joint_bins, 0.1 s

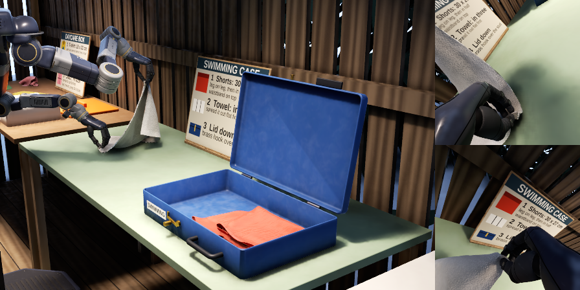R joints 16 70 -62 85 21 -101 67, 604 -104 310, 10 -5 -99, 91 -39 11, 0, tips 19 45 122, 22 60 126, 4 54 125, -12 51 121, -27 53 110. L joints 64 18 -105 95 19 -45 -2, 419 -4 32, 9 -9 -99, -73 68 -13, 1, tips 17 -44 121, 22 -60 125, 4 -59 125, -13 -55 122, -27 -56 109. Torso joints 689. Base. Camera -515 -2232 716, 55 79 -28, 82 -58 -1

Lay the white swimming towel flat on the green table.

130 127 128 130 128 126 128 0 128 128 128 128 128 128 128 128 128 128 128 128 128 128 128 123 132 139 133 139 118 120 1 128 128 128 128 128 128 128 128 128 128 128 128 128 128 128 128 128 128 128
